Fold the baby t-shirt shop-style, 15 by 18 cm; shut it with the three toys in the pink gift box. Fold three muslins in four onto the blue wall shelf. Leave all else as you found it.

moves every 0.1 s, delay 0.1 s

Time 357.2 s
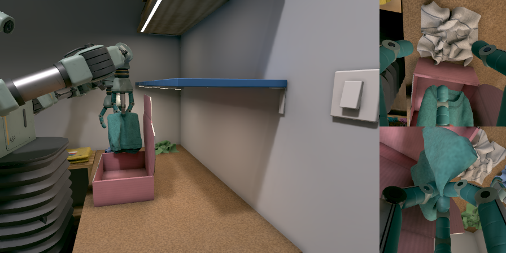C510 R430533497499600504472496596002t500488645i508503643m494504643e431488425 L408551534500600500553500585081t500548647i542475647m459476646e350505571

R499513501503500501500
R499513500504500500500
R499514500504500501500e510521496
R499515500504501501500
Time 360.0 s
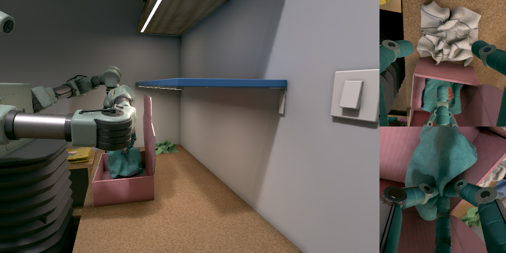C510 R433569485491592537475462589002t500488645i508503643m494504643e450530396 L408551534500600500553500585081t500548647i542475647m459476646e350505571

R503510488501500500500
R503509488
R503509487
R502509488
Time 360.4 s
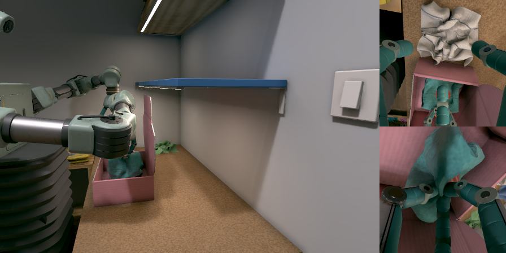C510 R434573481491592538475461589002t500488645i508503643m494504643e450534391 L408551534500600500553500585081t500548647i542475647m459476646e350505571

R502509488
R502509488
R502509487
R503509487
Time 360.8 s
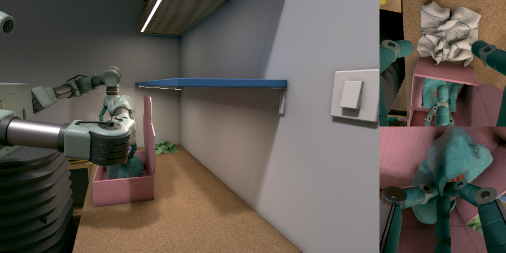C510 R435577477491592538475461588002t500488645i508503643m494504643e450537386 L408551534500600500553500585081t500548647i542475647m459476646e350505571

R502509487
R502509487499500500500
R502509488
R503509488499500500500
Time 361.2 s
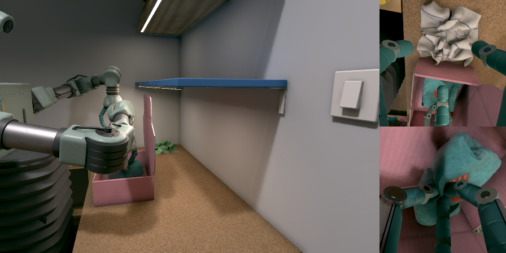C510 R437582472491592537475462589002t500488645i508503643m494504643e450540380 L408551534500600500553500585081t500548647i542475647m459476646e350505571

R503508487499500500500
R503507487498500500500
R502507487
R502507486498500499500
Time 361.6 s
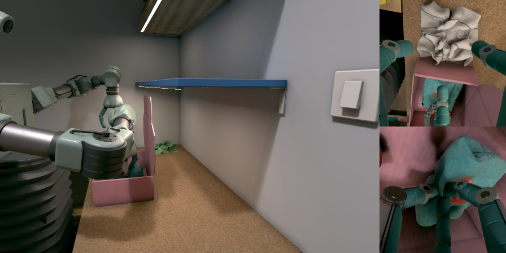C510 R438585468491593536475463589002t500488645i508503643m494504643e450541377 L408551534500600500553500585081t500548647i542475647m459476646e350505571

R503507486
R503506486498500499500
R503505487
R502504489498500500500
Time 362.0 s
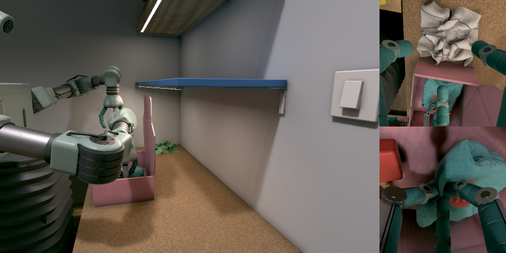C510 R439588463492594534475465590002t500488645i508503643m494504643e450542373 L408551534500600500553500585081t500548647i542475647m459476646e350505571

R502503491
R501501494
R500500496
hold
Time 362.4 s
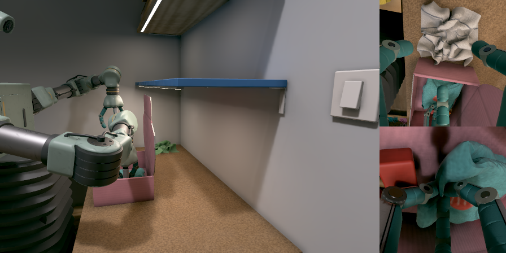C510 R440590460492594532475467591002t500488645i508503643m494504643e449542371 L408551534500600500553500585081t500548647i542475647m459476646e350505571

Rt500517490i480490486m518489486
Rt500514493i484492490m514491490
Rt500516491i481490487m517489487
Rt500518490i479489485m519488485
Rt500519488i477488483m521487483
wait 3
R499499499500500499500t500515492i483491489m515490489
Rt500509496i490495495m508494495
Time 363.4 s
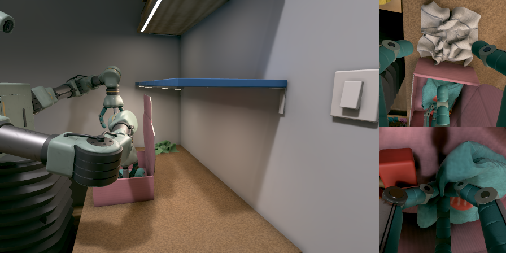C510 R440590459492594532475467591002t500489645i508504643m494505643e449542370 L408551534500600500553500585081t500548647i542475647m459476646e350505571

Rt500505497i494497497m504496497
R499498499499500500500t500505498i495498498m503497498
Rt500504498m503497498
R500498499499500500500t500502499i499500500m500499500
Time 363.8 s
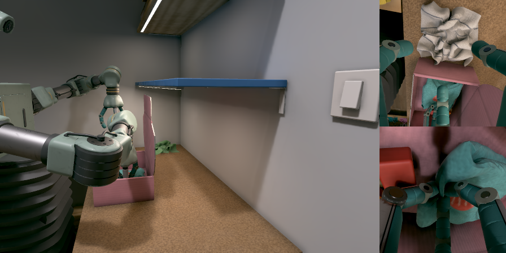C510 R440590459493595532474468591004t500488645i508504644m493505644e449542371 L408551534500600500553500585081t500548647i542475647m459476646e350505571

R500498499499500500500t500496500i506504502m493503502
R499497499498500499500t500494501i508505503m491504503
R499497499498500499500t500491501i511506502m489506502
R499497499498500499500t500494501i507504501
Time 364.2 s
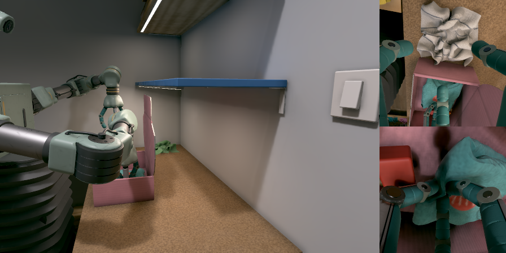C510 R440590459493595530474469592013t500484646i512507646m488507645e450541372 L408551534500600500553500585081t500548647i542475647m459476646e350505571

R499497500498500500500t500494500i506504500m494504500
R499497500497500500500t500497500i503502500
R499496499497500499500t500496500i504503500m496502500
R499495499497500499500t500497500i503502500
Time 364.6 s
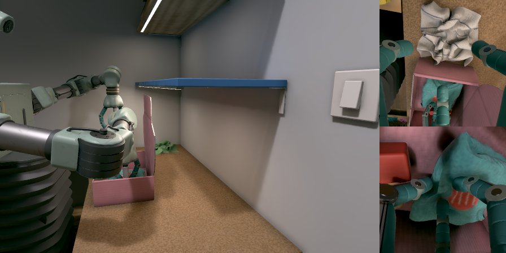C510 R440589459493596526474473593031t500476647i520512647m480512646e450538374 L408551534500600500553500585081t500548647i542475647m459476646e350505571

R499491499496500499500t500495500i505503500m495503500
R499484498495500499500
R498476497493500498500t500495500i505502500m495503500
R498471497493500498500
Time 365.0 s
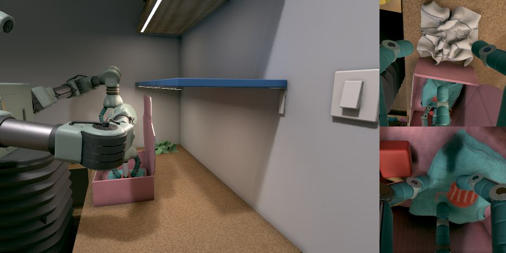C510 R440586459495598521474478594041t500472647i524514647m476514646e451534377 L408551534500600500553500585081t500548647i542475647m459476646e350505571

R498470496493500498500t500495500i504502500m496502500
R498473495494500499500i503502500m497502500
R497475494495499499500t500495500i505503500m495503500
R497477493496499499500
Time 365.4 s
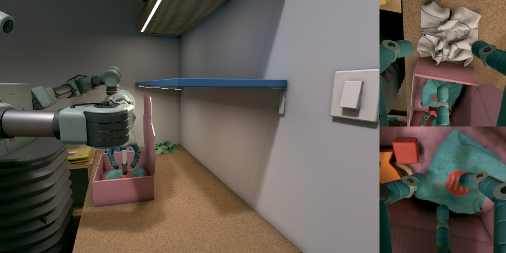C510 R440576458497599512473487596051t500466647i529516647m471517646e452523381 L408551534500600500553500585081t500548647i542475647m459476646e350505571

R497477491496498499500t500495500i505503500m495503500
R497478489496498499500i503502500
R497478488496497499500t500495500i504503500m496502500
R497479487496497499500t500496500i503502500
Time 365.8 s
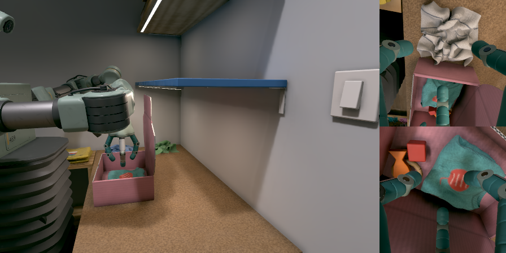C510 R439567455498600507471493595062t500461647i534519647m466520646e452515382 L408551534500600500553500585081t500548647i542475647m459476646e350505571

R497480486497496499500t500495500i505503500m495503500
R497481485497496499500t500496500
R497482484498495499500t500495500i504502500m496503500
R496484485498495499500
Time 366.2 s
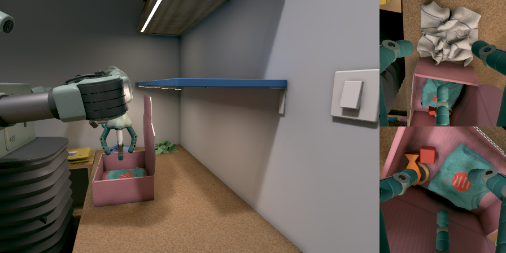C510 R438559449499600502466498594073t500455647i539522647m461522646e451507379 L408551534500600500553500585081t500548647i542475647m459476646e350505571

R497487487499496500500i503501500m498501500
R497491490i502501500
R499494493500499500500t500499500
hold
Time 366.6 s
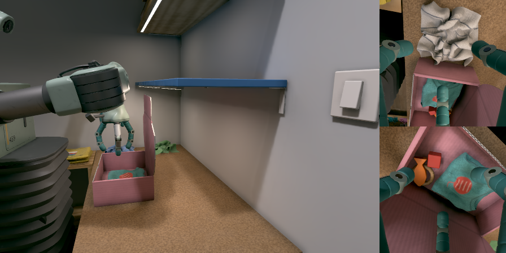C510 R437555445499600501462499592079t500453647i541523647m459524646e450504376 L408551534500600500553500585081t500548647i542475647m459476646e350505571

hold
hold
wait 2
B495493500
B487481500
